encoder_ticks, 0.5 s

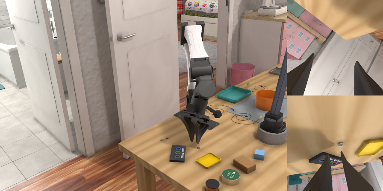R joints 46 -34 152 33 109 36, 224 -175 31, 56 10 -83, -11 99 5, 21. L joints -21 -56 155 28 67 12, 282 304 105, 83 -10 -54, -15 91 -39, 75. Camera 961 395 623, -61 -68 -40, -72 69 -7
2574,1662,3780,2419,3291,2453,21,1815,1406,3811,2362,2815,2183,75

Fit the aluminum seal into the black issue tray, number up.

2599,1708,3782,2385,3304,2451,21,1815,1406,3811,2362,2815,2183,75
